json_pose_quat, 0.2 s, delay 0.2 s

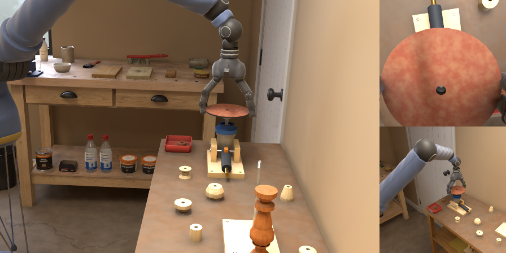R 486 -890 1059, 1 -1 -100, -41 91 -1, 144, tips 0 -87 177, 15 79 179, -15 79 179. Base. Camera -795 -1697 1504, 76 57 -32, 61 -79 4
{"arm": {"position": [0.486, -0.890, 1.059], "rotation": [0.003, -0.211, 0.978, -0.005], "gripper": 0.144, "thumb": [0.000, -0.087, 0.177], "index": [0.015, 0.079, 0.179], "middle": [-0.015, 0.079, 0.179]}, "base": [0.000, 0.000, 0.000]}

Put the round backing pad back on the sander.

{"arm": {"position": [0.487, -0.890, 1.050], "gripper": 0.129, "thumb": [0.000, -0.073, 0.182], "index": [0.015, 0.066, 0.181], "middle": [-0.015, 0.067, 0.181]}}
